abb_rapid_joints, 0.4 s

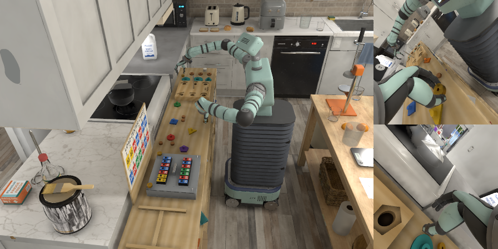R joints 88 80 -86 75 104 -50 32, 640 -434 945, 0 0 -100, 100 0 0, 42, tips 12 12 105, 20 66 105, 6 67 105. L joints 40 97 -31 123 145 -71 -38, 372 268 950, 0 0 -100, -2 100 0, 20, tips 13 -23 104, 20 -57 105, 5 -55 105. Torso joints 206. Base. Camera 252 1776 2012, 13 -80 -58, -99 -13 -4
T_ROB_R: MoveAbsJ [88.0,79.6,-86.0,74.9,104.5,-49.7,31.8], vmax, fine, tool0;
T_ROB_R: g_MoveTo 41.6;
T_ROB_R: Set_thumb [12.1,12.0,104.9];
T_ROB_R: Set_index [20.1,65.8,105.1];
T_ROB_R: Set_middle [5.8,66.6,105.3];
T_ROB_L: MoveAbsJ [39.6,96.8,-31.3,123.3,145.2,-71.0,-38.3], vmax, fine, tool0;
T_ROB_L: g_MoveTo 20.4;
T_ROB_L: Set_thumb [12.9,-23.3,104.2];
T_ROB_L: Set_index [19.8,-57.1,104.8];
T_ROB_L: Set_middle [5.1,-55.5,105.0];
Set_torso [206.4];
Set_base [0.0,0.0,0.0];

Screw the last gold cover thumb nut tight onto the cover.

T_ROB_R: MoveAbsJ [88.1,79.7,-86.1,75.2,104.2,-49.7,32.1], vmax, fine, tool0;
T_ROB_R: g_MoveTo 41.8;
T_ROB_R: Set_thumb [12.3,12.0,105.0];
T_ROB_R: Set_index [20.0,66.3,105.9];
T_ROB_L: MoveAbsJ [39.4,97.1,-31.1,123.3,145.5,-70.8,-38.8], vmax, fine, tool0;
T_ROB_L: g_MoveTo 5.4;
T_ROB_L: Set_thumb [13.3,-39.2,99.2];
T_ROB_L: Set_index [18.9,-49.5,102.8];
T_ROB_L: Set_middle [4.7,-47.0,101.3];
Set_base [0.9,-72.9,0.1];
